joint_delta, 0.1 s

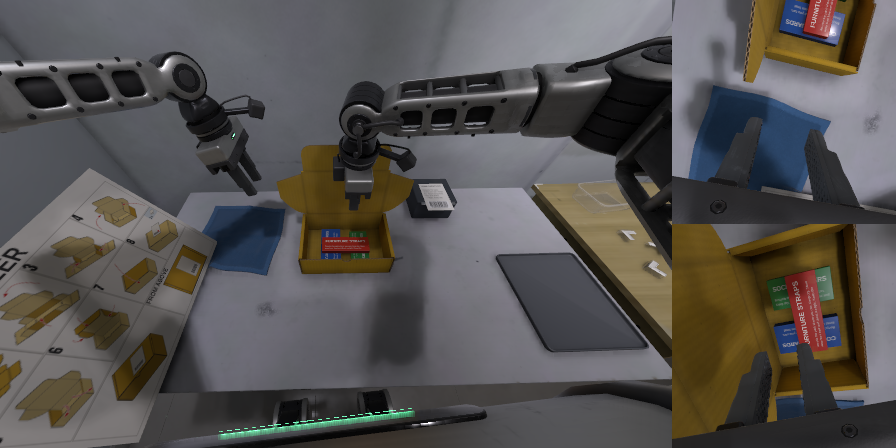R joints 95 26 -102 97 -95 77 -14, 474 -79 193, 15 -1 -99, -99 8 -15, 23. L joints 99 36 -105 82 110 -72 -52, 513 140 225, -1 -26 -97, -100 7 0, 38. Torso joints 445. Base. Head -5 50. Camera 116 -7 545, 63 -6 -77, -9 -100 0

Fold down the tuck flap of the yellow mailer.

R560523531532512540504489 E500499
